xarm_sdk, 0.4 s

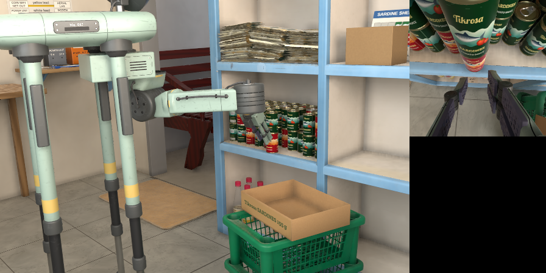R 742 95 549, 52 18 -84, 32 -95 0, 34. Base. Camera -229 -1435 984, 41 88 -23, 90 -43 -5
arm.set_servo_cartesian([742.1, 95.0, 549.1, 179.9, -33.3, 19.0])
arm.set_gripper_position(243)
base.move(0.0, 0.0, 0.0)

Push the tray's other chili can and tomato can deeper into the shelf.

arm.set_servo_cartesian([752.5, 111.5, 506.7, 179.8, -34.8, 5.2])
arm.set_gripper_position(215)
